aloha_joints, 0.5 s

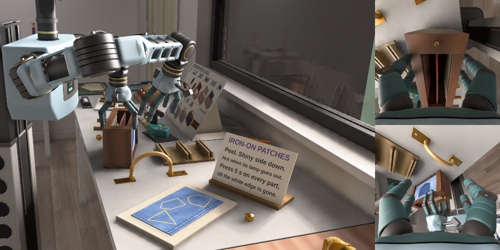R joints 117 41 -108 101 -49 85 3, 405 -108 226, -28 23 -93, -62 -78 0, 97, tips 19 -56 131, 19 57 131, -19 56 132, -19 -57 132. L joints 93 19 -88 128 -86 91 -72, 270 5 143, 0 2 -100, -100 2 0, 89, tips 19 51 131, 19 -54 131, -19 -54 131, -19 52 132. Torso joints 657. Base. Camera 454 -1376 603, 3 95 -32, 100 -2 3
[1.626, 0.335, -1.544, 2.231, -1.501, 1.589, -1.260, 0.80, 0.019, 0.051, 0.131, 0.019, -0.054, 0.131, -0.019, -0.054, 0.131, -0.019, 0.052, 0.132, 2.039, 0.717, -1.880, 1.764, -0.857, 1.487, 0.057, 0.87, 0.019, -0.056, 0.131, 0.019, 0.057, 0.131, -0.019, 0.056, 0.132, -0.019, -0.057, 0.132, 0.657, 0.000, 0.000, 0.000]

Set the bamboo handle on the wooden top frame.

[1.674, 0.342, -1.479, 2.222, -1.413, 1.628, -1.251, 1.00, 0.019, 0.068, 0.131, 0.019, -0.066, 0.131, -0.019, -0.066, 0.131, -0.019, 0.067, 0.131, 1.995, 0.660, -1.907, 1.937, -1.146, 1.434, -0.342, 0.53, 0.019, -0.035, 0.131, 0.019, 0.037, 0.131, -0.019, 0.038, 0.132, -0.019, -0.039, 0.132, 0.657, 0.000, 0.000, 0.000]
